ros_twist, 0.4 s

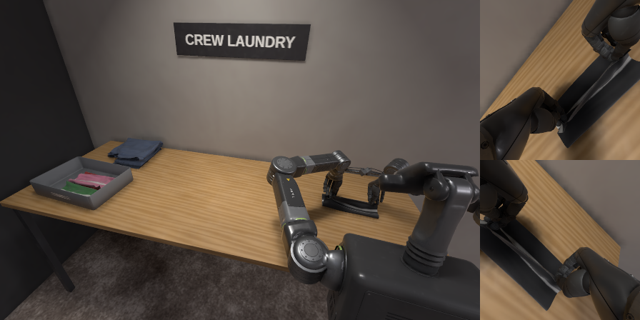R 620 -76 50, -29 -4 -96, 95 14 -29, 0, tips 14 50 120, 17 56 126, 4 54 124, -13 49 122, -28 51 110. L 614 98 49, -29 6 -96, -94 20 29, 0, tips 14 -65 114, 21 -47 123, 4 -45 121, -13 -47 122, -27 -49 109. Base. Camera -339 292 733, 83 25 -50, 30 -95 2

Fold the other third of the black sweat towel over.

right_twist: {linear: {x: 0.027, y: 0.002, z: -0.029}, angular: {x: -0.02, y: 0.07, z: -0.01}}
right_gripper: {position: 0.000}
right_thumb: {thumb_x: 0.000, thumb_y: 0.000, thumb_z: 0.000}
right_index: {index_x: 0.000, index_y: 0.000, index_z: 0.000}
right_middle: {middle_x: 0.000, middle_y: 0.000, middle_z: 0.000}
right_ring: {ring_x: 0.000, ring_y: 0.000, ring_z: 0.000}
right_little: {little_x: 0.000, little_y: 0.000, little_z: 0.000}
left_twist: {linear: {x: 0.026, y: 0.000, z: -0.024}, angular: {x: 0.01, y: 0.08, z: 0.01}}
left_gripper: {position: 0.000}
left_thumb: {thumb_x: 0.000, thumb_y: 0.000, thumb_z: 0.000}
left_index: {index_x: 0.000, index_y: 0.000, index_z: 0.000}
left_middle: {middle_x: 0.000, middle_y: 0.000, middle_z: 0.000}
left_ring: {ring_x: 0.000, ring_y: 0.000, ring_z: 0.000}
left_little: {little_x: 0.000, little_y: 0.000, little_z: 0.000}
cmd_vel: {linear: {x: 0.000, y: 0.000}, angular: {z: 0.000}}
